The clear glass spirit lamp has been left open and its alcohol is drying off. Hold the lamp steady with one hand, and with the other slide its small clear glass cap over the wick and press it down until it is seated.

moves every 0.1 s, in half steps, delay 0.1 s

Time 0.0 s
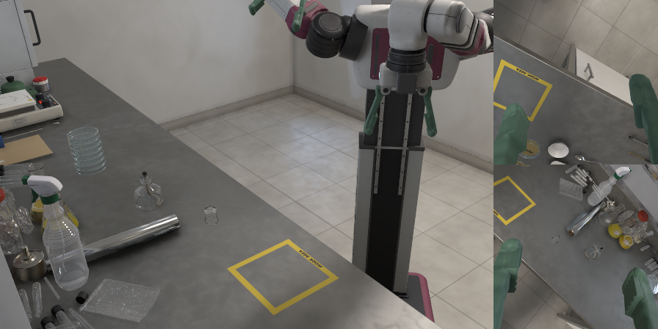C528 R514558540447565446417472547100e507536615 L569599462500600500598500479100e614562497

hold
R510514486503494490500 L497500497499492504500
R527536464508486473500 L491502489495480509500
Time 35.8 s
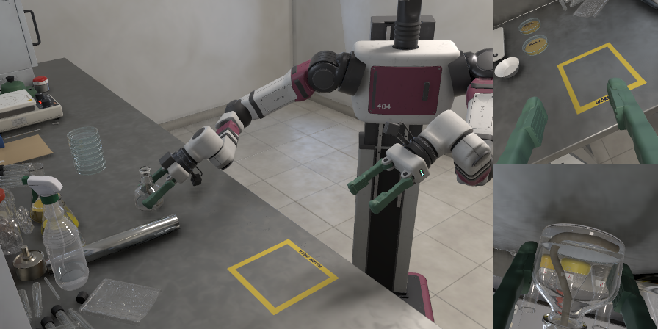C528 R425664525421557475530500405071e490638595 L551630455417548471467500594062e629643502

hold
hold
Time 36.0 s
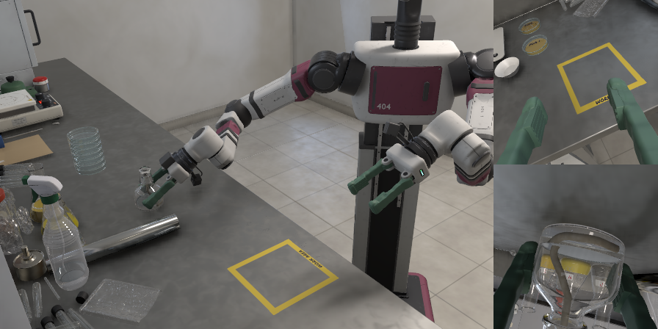C528 R425664525421557475530500405071e490638596 L551630455418548471467500594062e629643502

hold
R502498501
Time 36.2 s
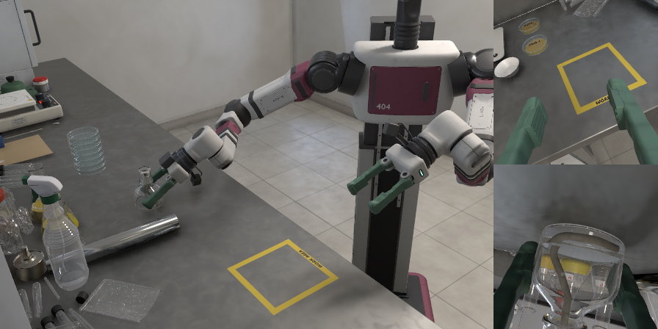C528 R425664525421557475530500405071e490638596 L551630455418548471467500594062e629643502

hold
R500498500
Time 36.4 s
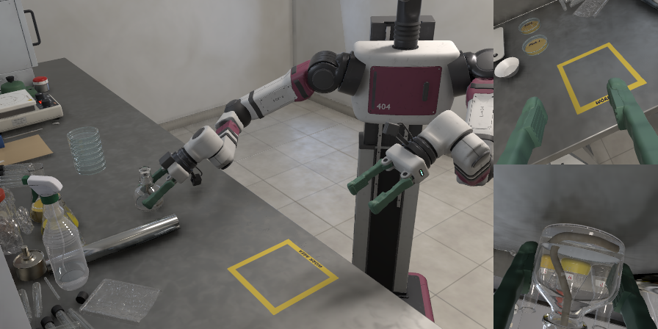C528 R425664525422557475530500405071e490638596 L551630455418548471467500594062e629643502

hold
hold
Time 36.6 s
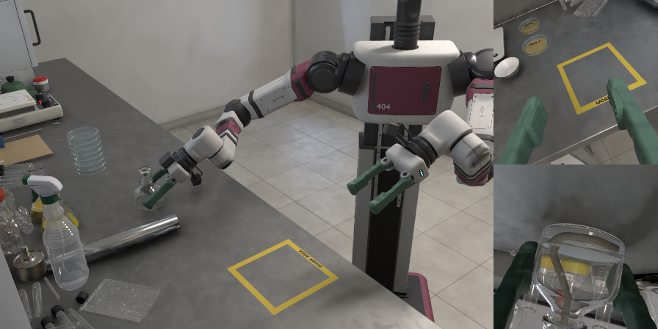C528 R425664525422557475530500405071e490638596 L551630455418548471467500594062e629643502

R500500500500500500517
hold
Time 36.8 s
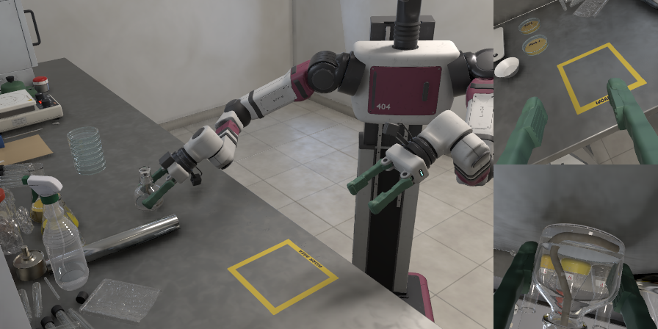C528 R425664525422557475530500405071e490638596 L551630455418548471467500594062e629643502

hold
hold
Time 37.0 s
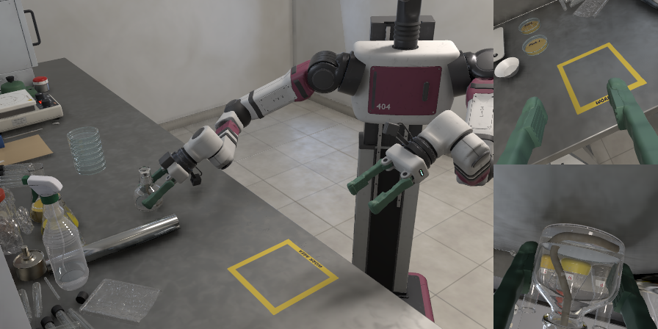C528 R425664525422557475530500405071e490638595 L551630455418548471467500594062e629643502

hold
hold
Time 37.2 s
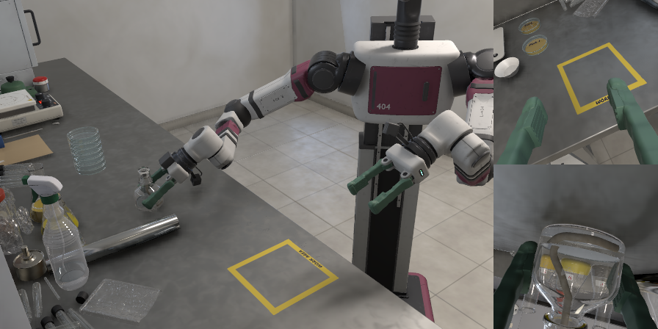C528 R425664525422557475530500405082e490638595 L551630455418548471467500594062e629643502

hold
hold
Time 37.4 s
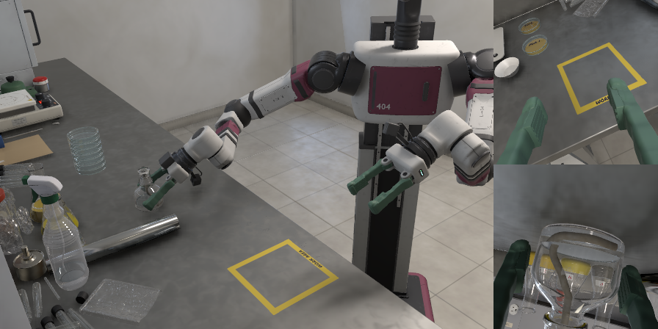C528 R425664525422557475530500405088e490638595 L551630455418548471467500594062e629643502

R510498503500500500512
R526494510
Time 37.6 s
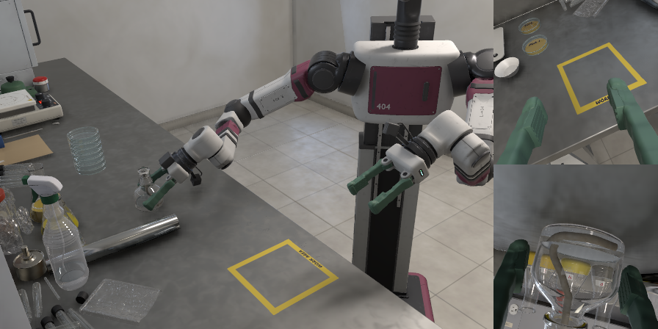C528 R425664525422557475530500405089e490638596 L551630455418548471467500594062e629643502

R544486515
R557478519
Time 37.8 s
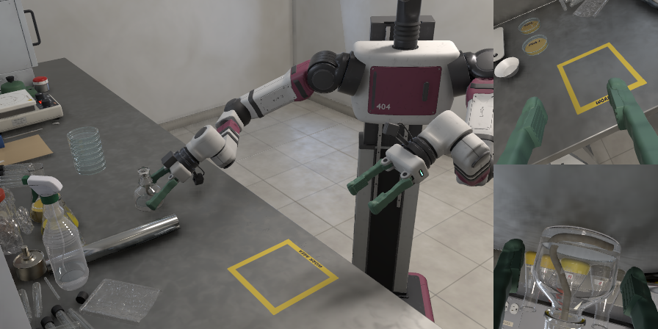C528 R431662526421557475530500405100e490636599 L550630455418549471467500594062e629643502

R565468521
R569460522
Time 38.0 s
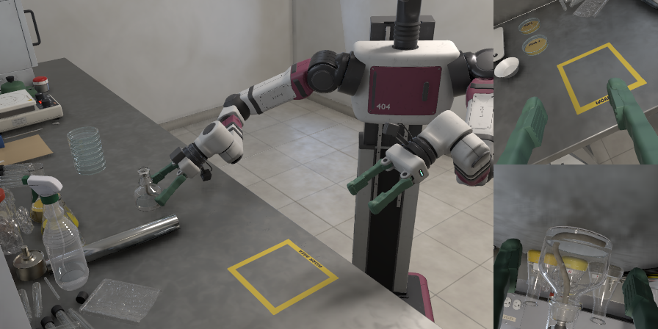C528 R436660528421557475530500405100e489631603 L551630455418548471467500594062e629643502

R563460520
R549466516
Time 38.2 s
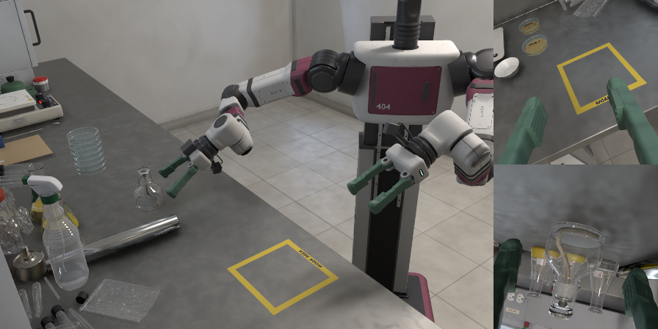C528 R443656530421557475530500405100e487622606 L551630455417548471467500594062e629643502

R533478509
hold
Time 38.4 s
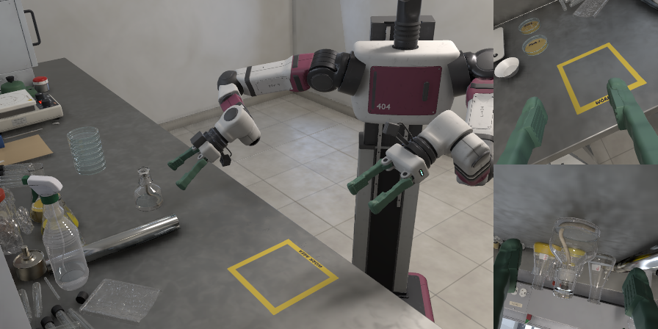C528 R448652532421556475530500405100e485611606 L551630455417548471467500594062e629643502

hold
hold
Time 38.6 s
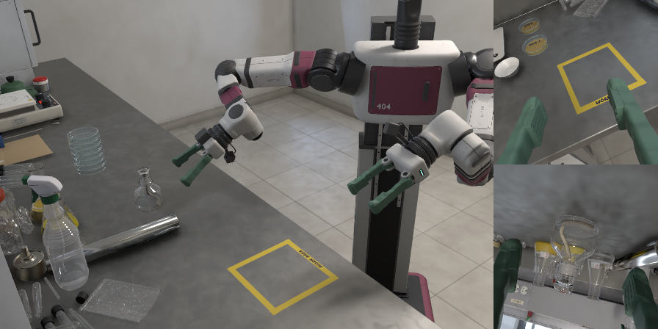C528 R449652532422557475530500405100e485610606 L551630455418548471467500594062e629643502

R500500500
hold
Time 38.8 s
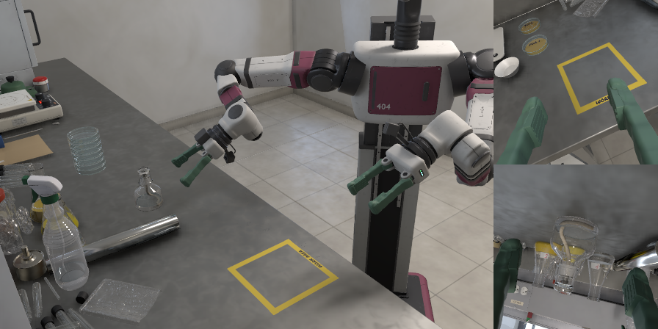C528 R449652532422557475530500405100e485610606 L551630455418549471467500594062e629643502

hold
hold
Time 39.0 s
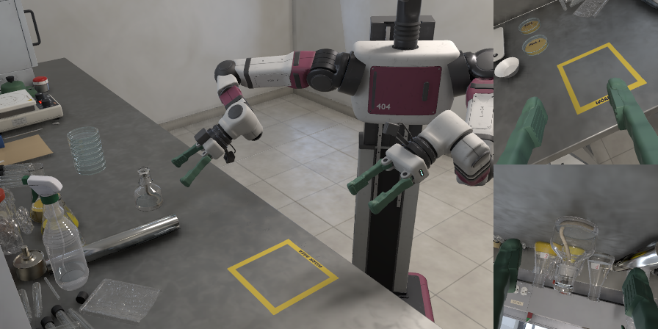C528 R449652532422557475530500405100e485611606 L551630455418548471467500594062e629643502

hold
hold
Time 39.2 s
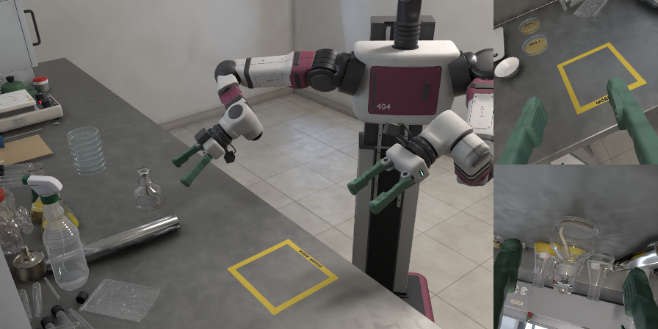C528 R449652532422557475530500405100e485611606 L551630455418548471467500594062e629643502

hold
hold
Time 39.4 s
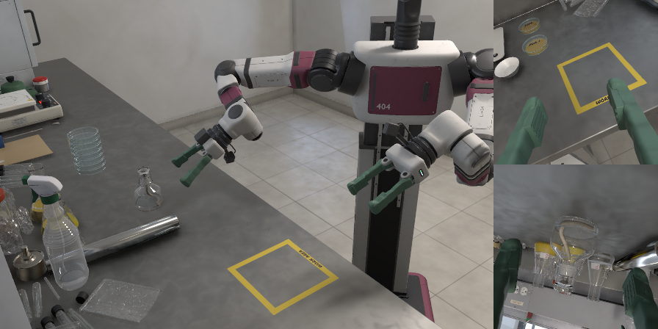C528 R449652532422557475530500405100e485611606 L551630455418548471467500594062e629643502

hold
hold
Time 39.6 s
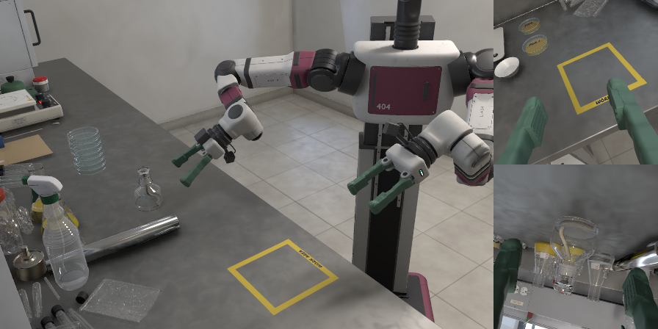C528 R449652532422557475530500405100e485611606 L551630455418548471467500594062e629643502

done
